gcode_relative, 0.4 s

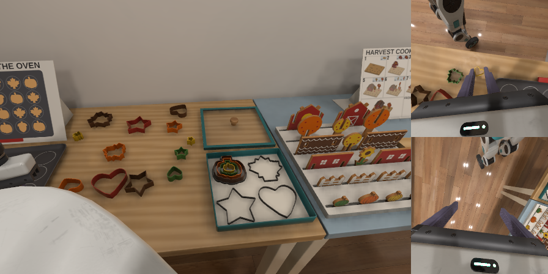R 300 -370 323, 0 0 -100, 56 83 0, 128. L 46 518 66, -11 -21 -97, -89 46 0, 28. Base. Head 40 40. Camera 135 55 526, 58 49 -64, 65 -76 0

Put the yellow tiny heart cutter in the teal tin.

T2 G91 G1 X70.5 Y-39.4 Z16.5 A0.2 B-0.3 C26.2 S19.7
